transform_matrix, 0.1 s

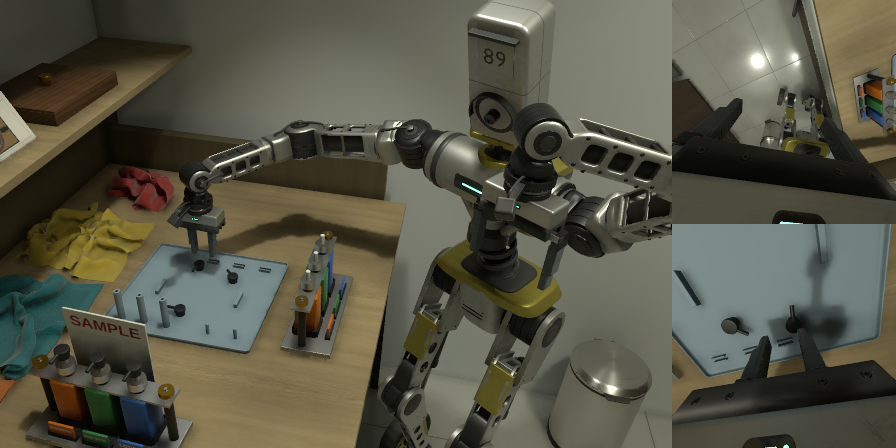R 452 -536 67, 0 2 -100, 53 -84 -1, 38. L 370 236 443, 0 0 -100, 0 -100 0, 110. Base. Camera 1060 587 977, -57 -61 -55, -74 67 4
right matrix: 0.845 0.535 0.001 0.452 0.535 -0.845 0.015 -0.536 0.009 -0.013 -1.000 0.067; gripper: 0.038
left matrix: 1.000 0.001 0.002 0.370 0.001 -1.000 -0.001 0.236 0.002 0.001 -1.000 0.443; gripper: 0.110
base: 0.000 0.000 0.000

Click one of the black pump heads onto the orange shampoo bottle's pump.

right matrix: 0.894 0.448 -0.001 0.462 0.448 -0.894 -0.006 -0.547 -0.004 0.005 -1.000 0.052
left matrix: 1.000 0.000 0.001 0.370 0.000 -1.000 -0.001 0.236 0.001 0.001 -1.000 0.443
